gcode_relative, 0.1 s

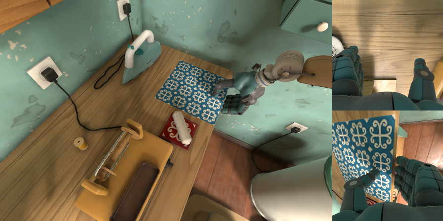R 358 -561 9, 41 1 -91, -91 0 -41, 44, tips 0 -37 180, 43 33 184, 14 33 184, -14 33 184, -43 33 184. L 662 242 77, 1 0 -100, 0 -100 0, 156, tips 0 97 180, 43 -93 183, 14 -93 183, -14 -93 183, -43 -93 183. Camera 443 -73 558, 17 -48 -86, -89 -44 7

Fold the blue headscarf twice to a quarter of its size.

T1 G91 G1 X-1.4 Y-0.1 Z-0.1 A0.0 B0.0 C0.0 S44.5
